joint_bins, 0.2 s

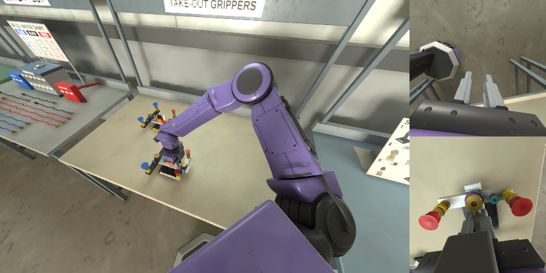R joints 122 14 38 99 108 56 2, 489 -94 79, 0 0 -100, -65 76 0, 15. L joints 134 104 62 126 -37 -137 2, 351 430 221, 0 0 -100, 96 27 0, 26. Torso joints 734. Base. Head -30 48. Camera 119 -39 668, 58 -33 -75, -50 -87 0

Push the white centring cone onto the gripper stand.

128 128 128 128 128 128 128 0 128 128 128 128 128 128 128 71 128 128 128 128 128 128
